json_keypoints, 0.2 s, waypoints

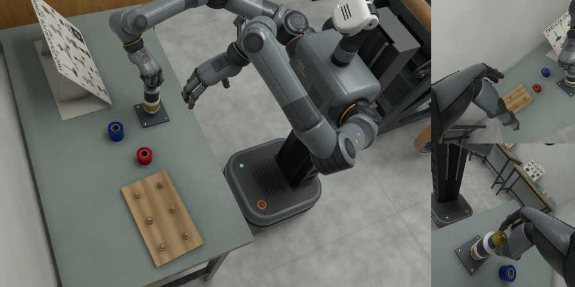R 602 -246 989, 0 0 -100, -37 93 0, 18, tips 15 22 123, 26 69 125, 6 44 67, -13 40 60. L 535 13 1235, 0 0 -100, -100 0 0, 96, tips 17 13 122, 29 -106 123, 6 -107 125, -18 -107 121. Base. Camera 880 560 2058, -31 -40 -86, -90 41 14
{"right": {"points": [602.0, -246.7, 1109.1, 609.0, -263.8, 989.0, 594.9, -228.9, 989.1], "thumb": [15.2, 22.4, 123.4], "index": [25.5, 69.1, 124.5], "middle": [5.6, 44.0, 67.3], "ring": [-13.3, 40.5, 59.7]}, "left": {"points": [535.3, 13.0, 1354.8, 477.1, 13.0, 1234.9, 593.1, 13.0, 1234.7], "thumb": [16.9, 12.6, 122.0], "index": [29.1, -106.0, 123.5], "middle": [5.6, -106.9, 124.6], "ring": [-18.0, -107.0, 121.0]}, "base": [0.0, 0.0, 0.000]}

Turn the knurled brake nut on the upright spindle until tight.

{"right": {"points": [601.1, -247.1, 1109.8, 605.3, -257.6, 989.8, 596.7, -236.3, 989.8], "thumb": [18.2, 37.6, 120.4], "index": [24.6, 54.5, 120.6], "middle": [5.6, 44.0, 65.0], "ring": [-13.3, 41.5, 57.5]}, "left": {"points": [534.3, 12.9, 1355.2, 476.3, 12.9, 1235.2, 592.3, 13.0, 1235.2]}}
